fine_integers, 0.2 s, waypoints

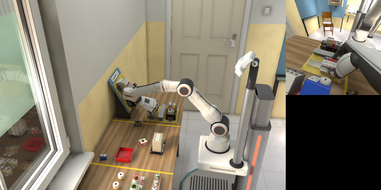R 575 -197 78, 1 -50 -87, -100 -2 1, 23, tips 22 36 176, 22 96 178, 9 64 89, -15 61 79, -31 60 72. Camera 184 1550 1215, 22 -84 -49, -97 -24 -3
57457,-19714,7845,19517,-19011,5171,2276,2173,3602,17644,2173,9589,17813,897,6426,8868,-1473,6080,7929,-3138,5986,7216

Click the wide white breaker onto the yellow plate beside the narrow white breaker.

57377,-19992,6208,19666,-18998,5279,756,2356,5893,17050,2456,7248,17189,899,6429,8860,-1427,6055,7960,-3042,5909,7298
